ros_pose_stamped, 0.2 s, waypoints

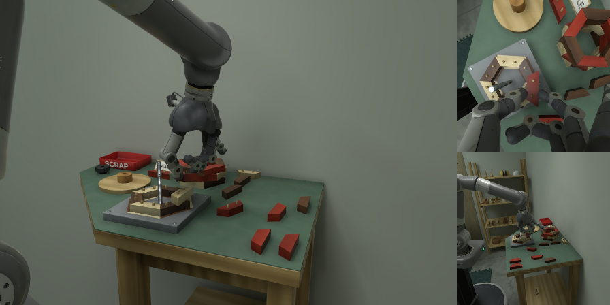R 536 112 92, 5 25 -97, 98 -19 0, 19, tips 0 -24 176, 30 126 155, 0 18 178, -30 -25 119. Camera -18 -446 336, 76 60 -25, 62 -78 1
pose: {position: {x: 0.5358, y: 0.1118, z: 0.0919}, orientation: {x: -0.764, y: -0.632, z: -0.100, w: 0.082}}
gripper: {position: 0.0187}
thumb: {thumb_x: 0.0000, thumb_y: -0.0244, thumb_z: 0.1761}
index: {index_x: 0.0303, index_y: 0.1264, index_z: 0.1552}
middle: {middle_x: 0.0000, middle_y: 0.0177, middle_z: 0.1781}
ring: {ring_x: -0.0303, ring_y: -0.0255, ring_z: 0.1192}

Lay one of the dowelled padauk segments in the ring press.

pose: {position: {x: 0.5370, y: 0.1128, z: 0.0838}, orientation: {x: -0.772, y: -0.622, z: -0.101, w: 0.081}}
gripper: {position: 0.0036}
thumb: {thumb_x: 0.0000, thumb_y: -0.0147, thumb_z: 0.1730}
index: {index_x: 0.0303, index_y: 0.1266, index_z: 0.1558}
middle: {middle_x: 0.0000, middle_y: 0.0052, middle_z: 0.1735}
ring: {ring_x: -0.0303, ring_y: -0.0252, ring_z: 0.1193}
